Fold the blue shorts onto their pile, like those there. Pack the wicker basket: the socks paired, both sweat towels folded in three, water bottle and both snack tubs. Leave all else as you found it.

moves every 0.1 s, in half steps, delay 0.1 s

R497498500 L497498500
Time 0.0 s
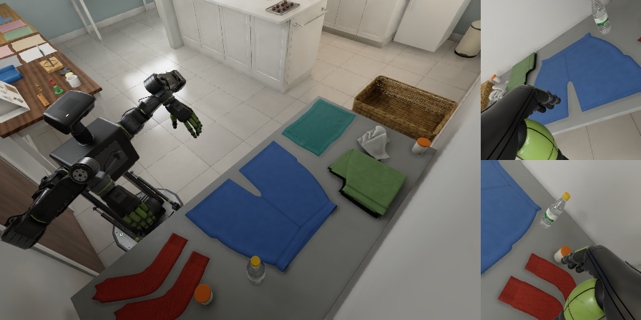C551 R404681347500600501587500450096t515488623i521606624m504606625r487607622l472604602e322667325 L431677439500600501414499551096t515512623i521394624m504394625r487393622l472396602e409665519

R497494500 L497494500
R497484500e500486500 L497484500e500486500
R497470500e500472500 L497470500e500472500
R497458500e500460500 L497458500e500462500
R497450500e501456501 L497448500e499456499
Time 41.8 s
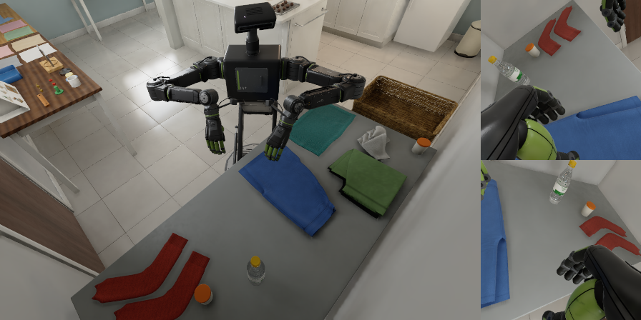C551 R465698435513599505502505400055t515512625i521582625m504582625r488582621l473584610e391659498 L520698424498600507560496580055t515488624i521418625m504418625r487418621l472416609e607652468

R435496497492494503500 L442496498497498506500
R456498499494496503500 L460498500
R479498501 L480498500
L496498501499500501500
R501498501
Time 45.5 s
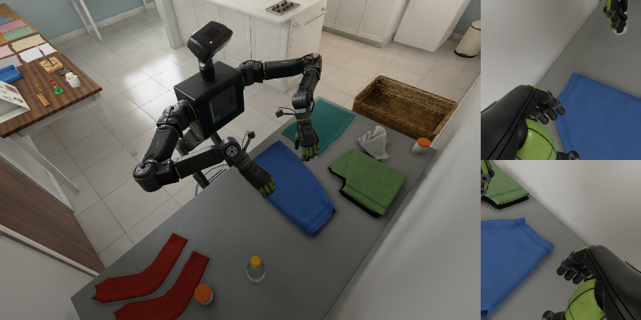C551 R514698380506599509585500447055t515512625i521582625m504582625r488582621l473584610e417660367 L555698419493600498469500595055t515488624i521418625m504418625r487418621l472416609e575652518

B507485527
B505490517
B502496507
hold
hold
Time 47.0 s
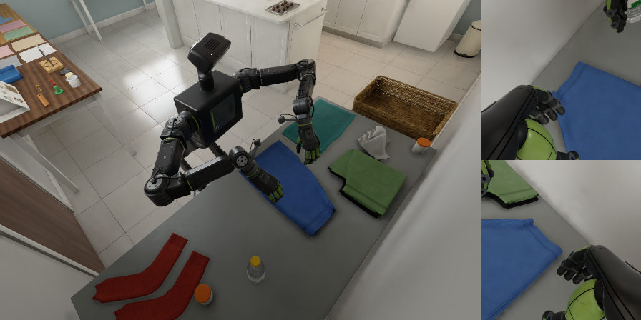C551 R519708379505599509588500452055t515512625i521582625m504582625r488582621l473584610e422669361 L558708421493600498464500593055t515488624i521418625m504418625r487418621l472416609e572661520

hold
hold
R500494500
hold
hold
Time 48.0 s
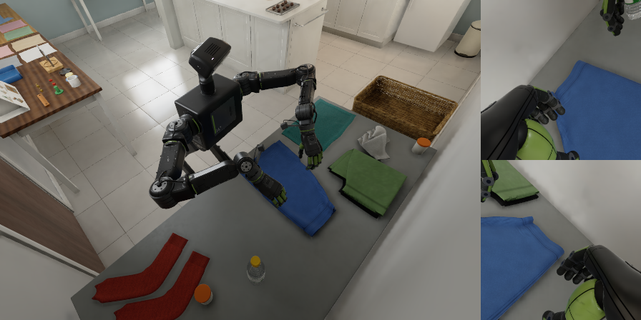C551 R523712377505599509588500452055t515512625i521582625m504582625r488582621l473584610e425674360 L561713416493600498466500594055t515488624i521418625m504418625r487418621l472416609e572666517

R550524473501498499500 L531524452499506501500
R552526473 L533526451499506501500
R551528475 L531526452499506501500
R548530475500498500500 L531530452500506500500
R548530475501498499500 L530532453500506500500
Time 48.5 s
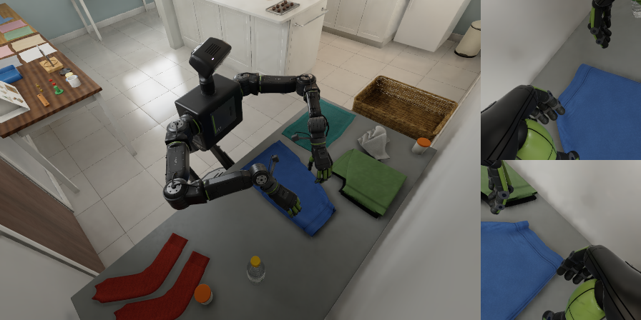C551 R538721368505599511589501453055t515512625i521582625m504582625r488582621l473584610e438678361 L571721401491600498472499596055t515488624i521418625m504418625r487418621l472416609e570673503

R547532476 L528532455497506500500e486524449
R548534477501498499500 L528534455497506500500e482526448
R548532477 L530532456499506501500e477524446
R547536479 L528536458499506501500
R550534476 L530534453
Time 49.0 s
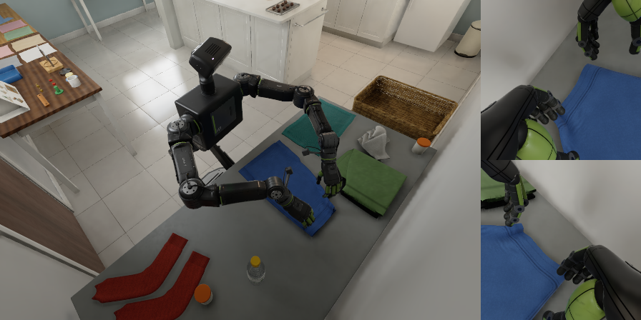C551 R552730362506599513589501455055t515512625i521582625m504582625r488582621l473584610e450683365 L579730389489599498477500597055t515488624i521418625m504418625r487418621l472416609e565680489

R552538476 L530538451
R547542479 L524544459
R534544486 L518548470
R516546493 L510546487
R504544499 L503542500
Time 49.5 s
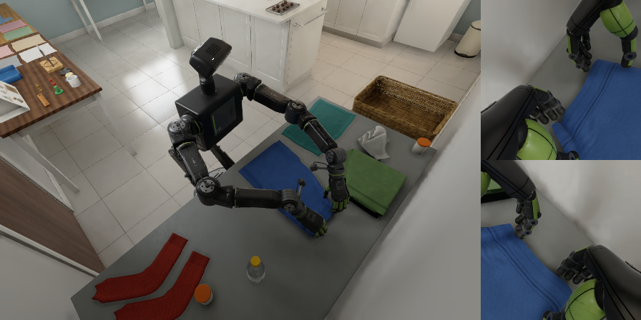C551 R562742356506599513589501455055t515512625i521582625m504582625r488582621l473584610e461689370 L584742379489599498478500598055t515488624i521418625m504418625r487418621l472416609e553688472

R499536501 L500536506
R499524504500500500500 L499524504
R499512504 L499512504
hold
Li499500501
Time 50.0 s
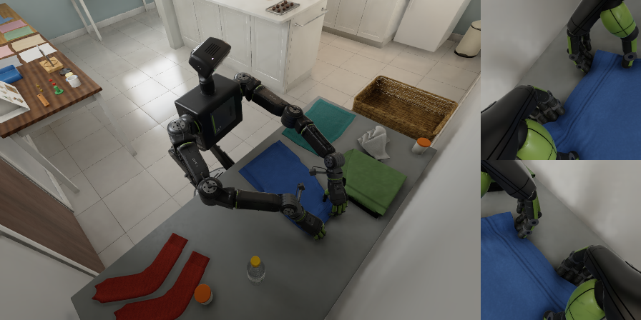C551 R562747356506599512589500455054t514512624i521582625m504582625r488582621l473584610e462691371 L585747379490599497478501597055t515488624i522418625m504418625r487418621l472416609e551691470

Rt501499500
Rt501505500i500495500m500495500r500495500l500496500 Lt500495500i499505500m500505500r500505500l500506500
Li500505500
Ri500495500m500495500r500495500 Lm500505500r500505500l500505500
Ri500495500m500495500r500495500l500497500 Li500505500m500505500r500505500l500505500
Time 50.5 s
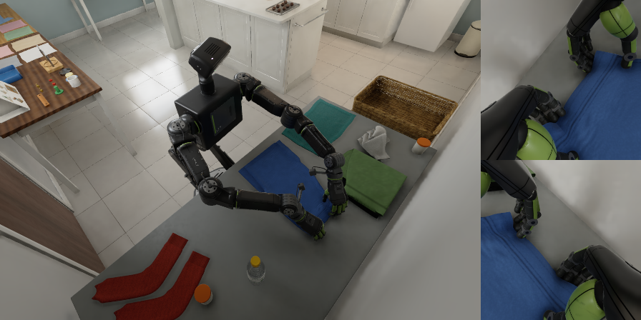C551 R562747356506599513589501455049t514513624i521577625m504577625r488578622l473580610e462691371 L585747379490599497478501597051t514488624i521421626m504422626r487422621l472422609e551691470

Ri500495500m500495500r500495500l500497500 Li500506500m500505500r500505500l500506500
Rt501505500i500495500m500495500r500495500l500497500 Lt501495500m500506500r500505500l500505500
Rt501500500i500495500m500495500r500495500l500497500 Lt501499500i500506500m500506500r500505500l500505500
Ri500495500m500495500r500495500l500497500 Li500506500m500506500r500505500l500505500
Ri500495500m500495500r500495500l500496500 Li499507500m500506500r500505500l500505500
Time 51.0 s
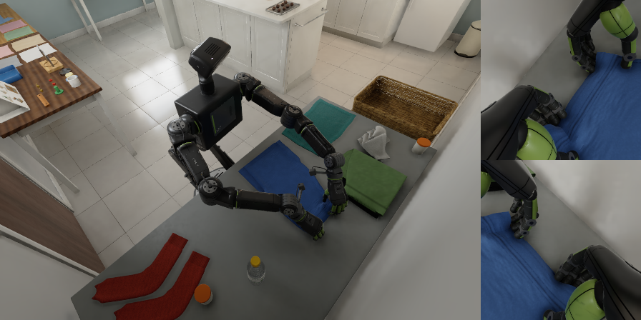C551 R562747356506599513589501455043t515513624i521570625m504571625r488571622l473576610e462691371 L585747379490599497478501597046t515488624i522426626m504428626r487429621l472429609e551691470

Ri500495500m500494500r500495500 Li499507499m500507499r500505500l500505500
Ri500495500m500494500r500495500l500496500 Li499508499m500507499r500505500l501505500
R499508501i500494500m500494500r500495500l500496500 Li500507499m500507499r500505500l501505500
Ri500494500m500494499r500495500l500496500 Li500506500m500506500r500505500l500505500
Ri500494500m500493499r500495500l500495500 Li500506500m500506500r500505500l500505500
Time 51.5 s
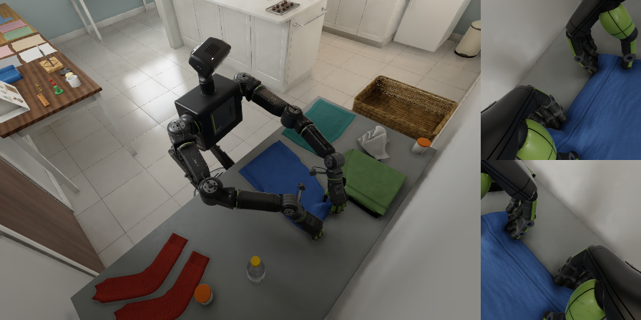C551 R562747356506599513589500455036t515511624i521562626m504563626r488562622l472570610e462691371 L585747378490599497478501598039t515489624i522433626m504437626r487438621l473438609e551691470

Rt500502500i500494499m500494499r500495500l500495500 Li499506500m500506500r500505500l500505500
Ri500493499m500494499r500495500l500494500 Li499507499m500507499r500505500l500505500
Ri500494500m500494500r500495500l500494500 Li500508499m500507499r500505500l500505500
Ri500495500r500495500l500494500 Li500507499m500507499r500505500l500505500
Ri500494499m500494499r500494500l500494500 Li500507499m501507499r500505500l500505500
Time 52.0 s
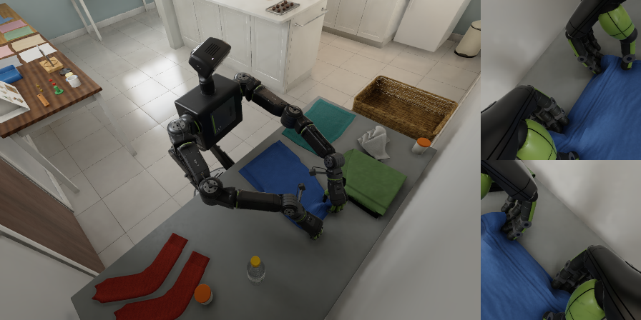C551 R563747356506599513589500455030t515511624i521556626m504557626r488555622l472562610e462691371 L585747378490599496478501598033t515489624i522439626m503444626r487445622l472445609e551691470

Ri500493498m500494499r500494500l500494500 Li499502499m501507499r500506500l500505500
Ri500493499m500494499r500494500l500494500 Lm500507499r500506500
Rm500494500l500494499 Lt500491500i499502500m500502499r500502500l501500500
Rt500508500m500496499l501494499 Lt501476497i499510498m500505497
Rt501525497i498492496m501495497 Lt503460490i499518493m501510494r501500500
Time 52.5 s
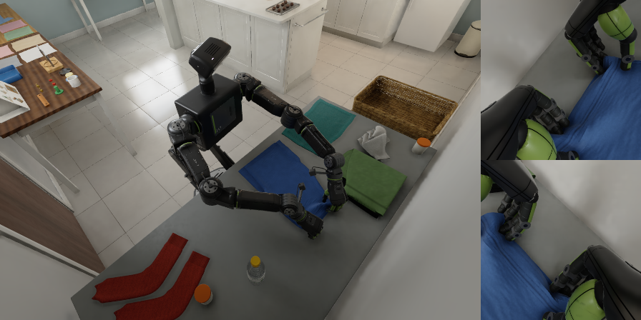C551 R563747357507599513589500455024t515511624i522550625m503550626r488547622l472551609e462691371 L584747378490599497478501598024t515484624i521442626m504449626r487451622l473450609e551691470

R494510500t503541490i497484492m501491494 Lt504452482i498525489m501514493r500502500l500502500
Rt505549482i497478488m501487493 Lt503463484i498521490m502514494
Ri497479489m501488494 Li498521491
Rt503536484m501487494 Lt502466484i497522490
Rt503536484 Lt503464483i497524490
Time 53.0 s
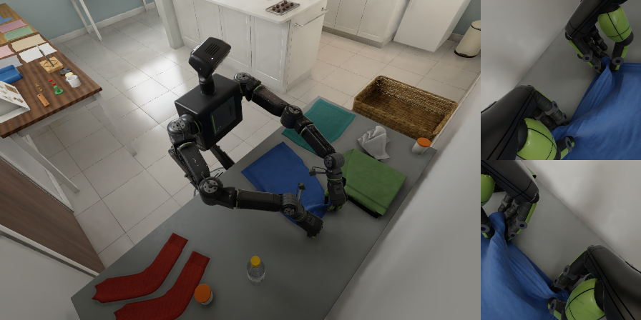C551 R563747357506599513589500455003t516529623i521546624m506548625r488547622l473549609e462691371 L584747378490599496478501598004t518469623i521448625m503452626r487453622l473451609e551691470

Rt504538483m500487493 Lt503463483i497525489
Rt504539482 Lt503462482i497525488
Lt503461482i497526487
Rt504539482 Lt503460481m503512493
L501510507
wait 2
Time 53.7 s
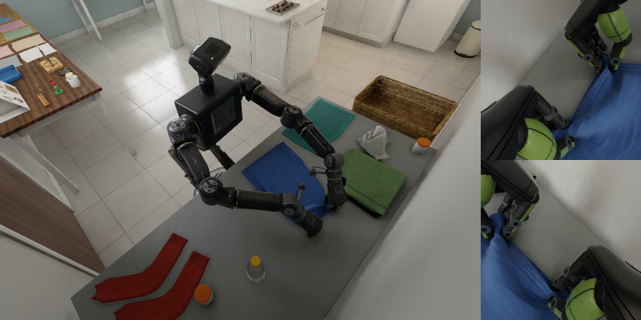C551 R563747357507599513589500455002t516531623i521547625m504548626r488547622l473549609e462691371 L584747378490599496478501597003t518469624i521450626m503453626r487453622l473452609e551691470

hold
hold
hold
hold
hold
R494512497 L501512507
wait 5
R493504499 L501504507
R492494500 L499494510
R489478503 L497480514
R486462506 L494464517
R483448511 L490450521
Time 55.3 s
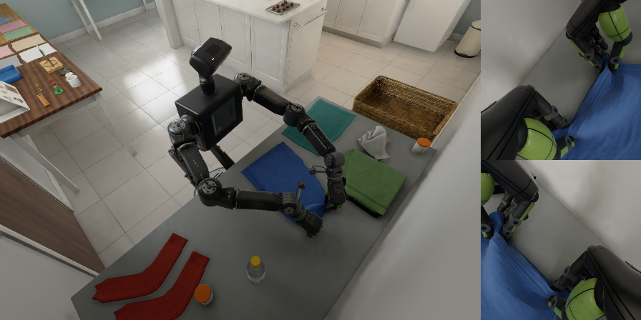C551 R562744358506599513589500455001t517532623i521548625m504548626r488547622l473549609e460689370 L584743379490599497478500598003t518469624i521450626m503452626r487453622l473452609e555689475

R480444514 L489444523e527468533
R479444516 L489444525e527462530
R479448516501500501500 L486446525503500500500e520468528
R476448518 L483450531504500501500e520472531
R475446520501500504500 L483446531503498503500
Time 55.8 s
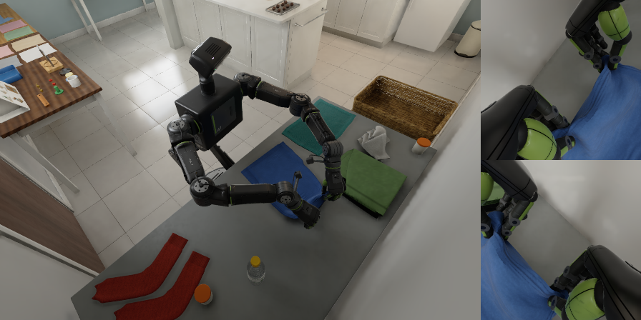C551 R558732362506599513589501455001t517532623i521548625m504548626r488547622l473549609e456684367 L580731384490599498478500598003t518469624i521449626m503452626r487453622l473452609e561682482

R472452525 L480450534503498503500
R470450527503500503500 L477450534504500501500
R469452528 L476454535504500501500
R467456527501502504500 L476456535
R467458530 L474458537503500503500
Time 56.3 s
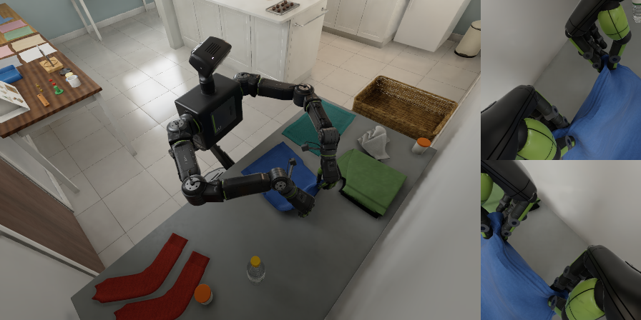C551 R550719370504599515589503455001t517532623i521548625m504548626r488547622l473549609e450677365 L572719392487599500478497597003t518469624i522449626m503452626r487453622l473452609e567674492

R467460530501500504500 L474460537
R467462530503500503500 L473462538504498501500e508474528
R466464531503500503500 L473464538504498501500e507474527
R465466532 L472466540503500503500e507476530
R463466534501500504500 L470468541503500503500
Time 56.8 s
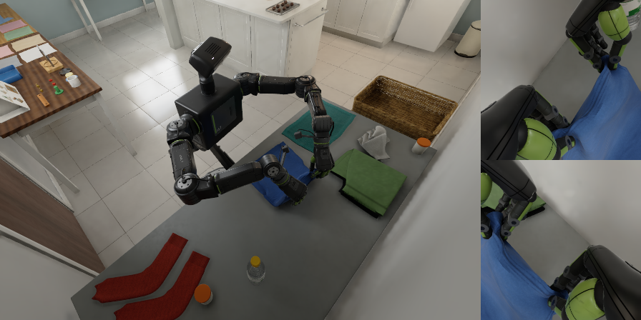C551 R542710378502598517589506455001t517532623i521548625m504548626r488547622l473549609e445673363 L565710400485599502478495597003t518469624i521449626m503452626r487453622l473452609e569668500

R463468537 L469468542
R463468537 L469468542504500501500
R462470538503500503500 L467472544
R460472537 L466472545
R462478535 L467476541503500503500
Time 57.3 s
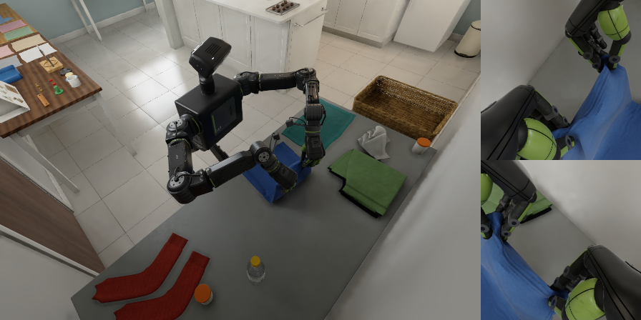C551 R534703387501598519589508455001t517532623i521548625m504548626r488547622l473549609e441670363 L557703409484599503478493597003t518469624i521449626m503452626r487453622l473452609e570664506

R466480531500500503500 L473480535
R475484523 L480486528
R482490516500500503500 L486490523503498500500
R487494510 L493494516
hold
